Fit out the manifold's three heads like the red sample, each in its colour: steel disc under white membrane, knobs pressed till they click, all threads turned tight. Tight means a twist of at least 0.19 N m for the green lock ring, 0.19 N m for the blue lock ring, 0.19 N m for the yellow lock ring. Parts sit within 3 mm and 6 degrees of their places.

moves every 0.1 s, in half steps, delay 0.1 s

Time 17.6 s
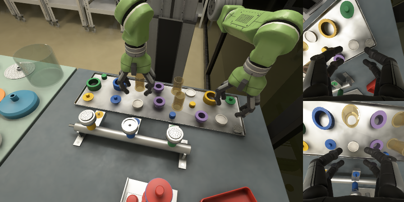C549 R492603355500600500600500491053t519466646i518534646m482534647r482466647e478551430 L572603337500600500571500430052t518534646i518466647m482466646r482534646e569553414

hold
hold
hold
R500532502t500505500i500495500m500495500r500505500 L497530504t500495500i500505500m500505500r500495500
R500566502 L497564504
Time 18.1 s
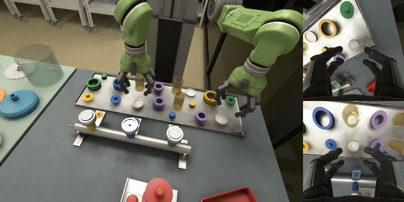C549 R492603354500600500600500491052t519466646i518534646m482534647r482466647e478551430 L572603337500600499571500430052t518534646i518466647m482467646r482534646e569553414

R499588504i500495500m500495500r500505500 L500586502i500505500m500505500
R500586502t500505500i500495500m500495500r500505500 L500584500t500495500i500505500m500505500r500495500
R499566504t500505500i500495500m500494500r500505500 L500564502t500495500i500505500m500505500r500495500
R500538502i500495500m500494500r500505500 L499538504t500495500i500505500m500505500
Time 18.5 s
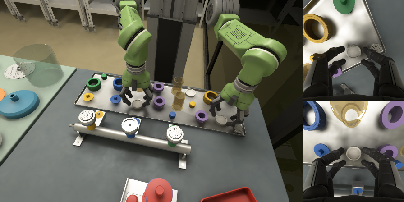C549 R492621354500600501600500491040t519472646i518528647m482528647r482472647e478557430 L572621338500600500571501430040t518527646i518472647m482472647r482528646e569558415

R499514504t500505500i500495500m500494500r500505500 L499514504t500495500i500505500m500505500r500495500
Rt500505500i500495500m500495500r500505500 Lt500495500i500505500m500505500r500496500
Ri500495500m500495500r500505500 Lt500495500i500505500m500505500r500496500
Rt500499500i500499500m500499500r500505500 L500498502t501500500i500501500m500499500r500496500
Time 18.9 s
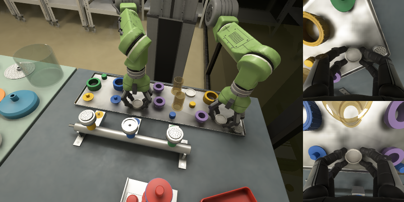C549 R492624355500600500600500491030t519478647i518523647m482522647r482477647e478558431 L572623338499600500571500430030t518522647i518477647m482477647r482523646e569560415

Rt500503499i500495498m500495498r500505498 L500482500m500499500r500495500
R500502502t500508497i500489496m500488496r500511496 L498458500t500496499i500505499m500505499r500497499
R500486502t500513496i500483494m500482494r500516494 L489438494t500491498i500512497m500513497r500491497
R498464502r500516495 L474432487t500488496i500517494m500518494r500486494
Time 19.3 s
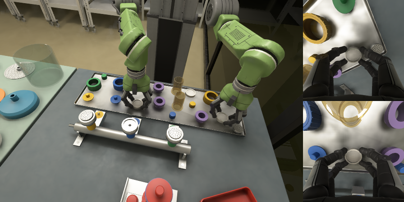C549 R492623355500600500600500491026t519479646i518521646m482520646r482479646e478558431 L571616337500600499571500430027t519521647i518478647m482478647r482521646e569558415

R489444494 L452432474t500488496i500517494m500518494r500483494
R477434483m500485495 L430436461m500516494r500484494
R459426461 L414440452
R442424443 L409446447
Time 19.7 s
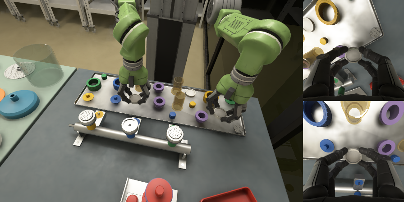C549 R489612352501600500600499491025t519479646i518521646m482520646r482480646e478555429 L561605331500600499571500430025t519520646i518479646m482480646r482520646e567554409

R429424430 L405450444
R424428425 L407454446
R424434425 L407460448
R423446427 L408466449
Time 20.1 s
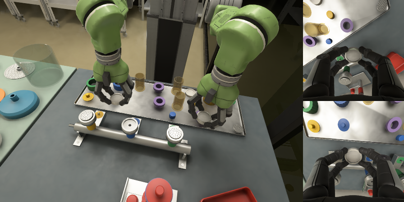C549 R474597336501600500600499491025t519479646i518521646m482520646r482480646e474546415 L541595319500600500571500430025t519520646i518479646m482480646r482520646e560548395

R426462432 L414476452
R433476437 L421484457
R452490455 L441492469
R471500474 L463496480
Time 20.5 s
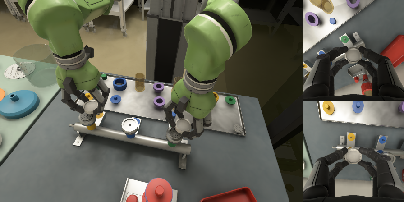C549 R459590321501600501600499491025t519479646i518521646m482520646r482480646e467533398 L523591308500600500571500430025t519520646i518479646m482480646r482520646e549539380

R487506491 L487502493
R498508500 L498504502
L503504505
hold
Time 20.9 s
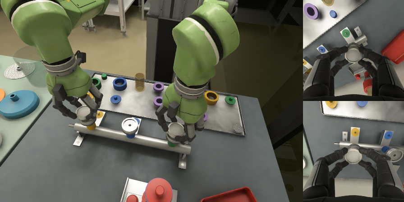C549 R457592319501600501600499491025t519479646i518521646m482520646r482480646e466533396 L521592306500600500571500430025t519520646i518479646m482480646r482520646e548539379

hold
hold
R502506502 L500506502
R504512503 L500512502
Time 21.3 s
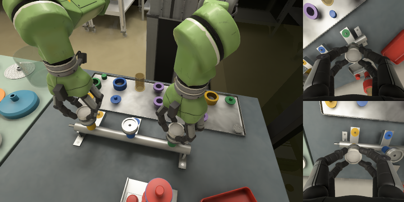C549 R457592319500600500600500491025t519479646i518521646m482520646r482480646e466533396 L521592306500600500571500430025t519520646i518479646m482480646r482520646e548539379

R504514503e501512494 L500514502
R502510502 L502512502
R499508504 L501506504
hold
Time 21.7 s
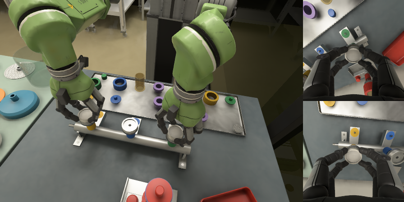C549 R457595319500600500600500491025t519479646i518521646m482520646r482480646e466535396 L521595306500600500571500430025t519520646i518479646m482480646r482520646e548541379

hold
hold
Rt500505498i500493498m500492498r500508498 L500500502500502500500t500494498i500508498m500508498r500492498
Rt500499500i500499500m500499500r500501500 Lt500501500i500501500m500501500r500499500
Ri500501500m500501500r500499500 Li500499500m500499500r500501500
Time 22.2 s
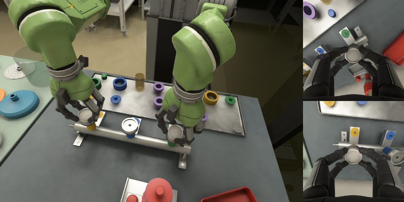C549 R457595319500600500600500491026t519479646i518521646m482520646r482479646e466535396 L521595306500600500571500429025t519520646i518479646m482479646r482521646e548541379

R501500504t500499500i500501500m500501500r500499500 Lt500502500i500499500m500499500r500501500
Rt500498500i500502500m500502500r500498500 Lt500502500i500498500m500498500r500502500
R500498502t500497500i500502500m500502500r500497500 L502498502t500503500i500497500m500497500r500502500
R500488502t500490500i500510500m500510500r500491500 L502486502t499509500i500491500m500491500r500509500
R499476504t499486500i500516500m500516500r500485500 L502472502t499514500i500485500m500486500r500515500
